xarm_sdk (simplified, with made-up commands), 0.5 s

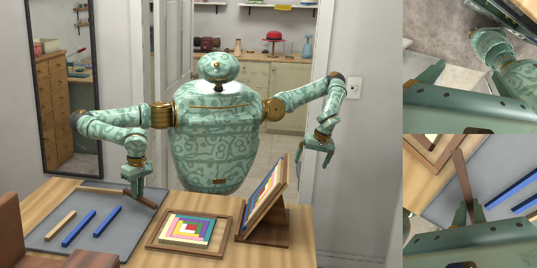R 341 -360 76, -2 0 -100, 57 -82 -1, 16. L 259 361 111, -22 -14 -96, -21 -96 19, 110. Base. Camera 1760 -455 806, -92 21 -33, 22 98 2
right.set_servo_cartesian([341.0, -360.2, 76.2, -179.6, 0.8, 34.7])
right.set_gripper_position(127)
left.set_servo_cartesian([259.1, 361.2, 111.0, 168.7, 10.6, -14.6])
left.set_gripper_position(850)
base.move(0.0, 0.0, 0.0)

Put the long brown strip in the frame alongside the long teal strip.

right.set_servo_cartesian([416.9, -269.7, 76.7, -179.6, 0.4, 13.1])
right.set_gripper_position(73)
left.set_servo_cartesian([259.1, 361.3, 110.9, 168.6, 10.6, -14.6])
base.move(0.1, -0.2, 0.0)
